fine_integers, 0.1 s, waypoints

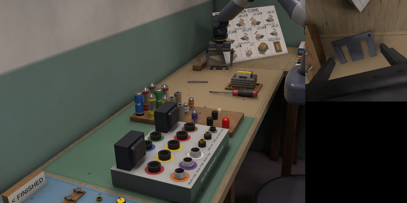R 548 -271 825, 1 0 -100, -97 -25 -1, 110. Base. Camera 28 1426 1329, 45 -81 -37, -89 -46 -7
54819,-27086,82491,-24827,19195,-66,11000,0,0,0

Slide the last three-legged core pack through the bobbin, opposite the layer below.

54819,-27086,81291,-24824,19218,13,11000,12,-43,-3
